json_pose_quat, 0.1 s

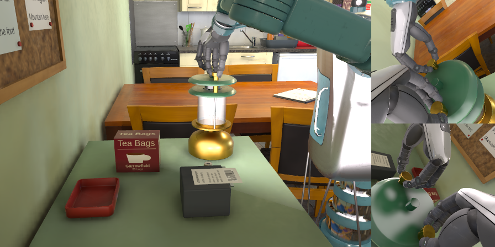R 486 -81 287, 0 -2 -100, 61 79 -2, 17, tips 15 31 124, 25 63 125, 7 63 125. L 447 30 287, -1 1 -100, -60 80 1, 17, tips 16 -31 124, 24 -63 125, 6 -63 125. Base. Camera 312 959 441, 23 -92 -32, -97 -24 0
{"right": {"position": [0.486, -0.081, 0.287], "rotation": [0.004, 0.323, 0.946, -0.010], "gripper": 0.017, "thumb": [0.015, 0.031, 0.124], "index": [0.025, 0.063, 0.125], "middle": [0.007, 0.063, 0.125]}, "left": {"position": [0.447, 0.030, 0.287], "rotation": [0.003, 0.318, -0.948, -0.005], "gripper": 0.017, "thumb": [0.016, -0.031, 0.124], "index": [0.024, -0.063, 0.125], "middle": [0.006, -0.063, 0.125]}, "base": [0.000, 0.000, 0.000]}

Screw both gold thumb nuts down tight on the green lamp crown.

{"right": {"rotation": [0.004, 0.517, 0.856, -0.004], "gripper": 0.002, "thumb": [0.016, 0.045, 0.120], "index": [0.023, 0.056, 0.123], "middle": [0.006, 0.056, 0.122]}, "left": {"position": [0.449, 0.029, 0.288], "rotation": [0.003, 0.114, -0.993, -0.002], "gripper": 0.002, "thumb": [0.015, -0.045, 0.119], "index": [0.022, -0.056, 0.123], "middle": [0.006, -0.055, 0.122]}}
